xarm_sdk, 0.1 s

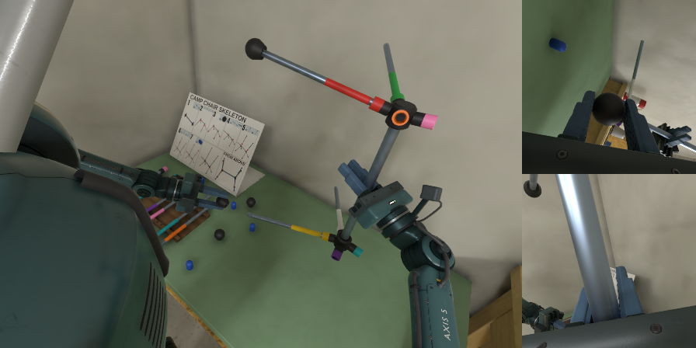R 560 -21 381, 19 95 26, 98 -20 2, 18. L 420 250 158, 75 -59 -30, 29 -11 95, 34. Base. Camera 121 -186 677, 57 55 -61, 74 -67 8
right.set_servo_cartesian([560.3, -20.7, 380.9, 3.5, -74.9, -105.0])
right.set_gripper_position(141)
left.set_servo_cartesian([420.2, 250.5, 157.8, 107.3, 5.3, 53.4])
left.set_gripper_position(266)
base.move(0.0, 0.0, 0.0)

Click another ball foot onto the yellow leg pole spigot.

right.set_servo_cartesian([560.0, -20.4, 381.0, 3.3, -74.8, -104.9])
right.set_gripper_position(2)
left.set_servo_cartesian([400.7, 226.7, 185.7, 95.3, 14.5, 56.0])
left.set_gripper_position(2)
base.move(-0.1, 0.0, 0.0)
